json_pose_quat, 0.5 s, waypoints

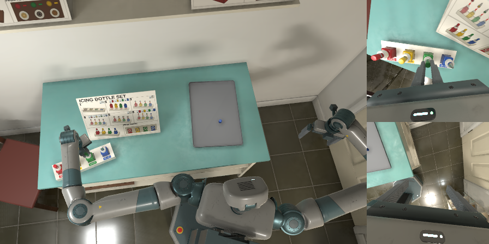R 480 -319 320, 0 0 -100, 0 -100 0, 128. L 142 795 138, 0 0 -100, 82 -57 0, 18. Base. Camera -121 212 1659, 36 8 -93, 27 -96 2
{"right": {"position": [0.480, -0.319, 0.320], "rotation": [0.001, 1.000, 0.000, -0.001], "gripper": 0.128}, "left": {"position": [0.142, 0.795, 0.138], "rotation": [0.001, -0.886, -0.465, 0.002], "gripper": 0.018}, "base": [0.000, 0.000, 0.000]}

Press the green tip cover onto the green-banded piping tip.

{"right": {"rotation": [0.000, 1.000, 0.000, -0.001]}, "left": {"position": [0.142, 0.795, 0.134], "gripper": 0.033}}
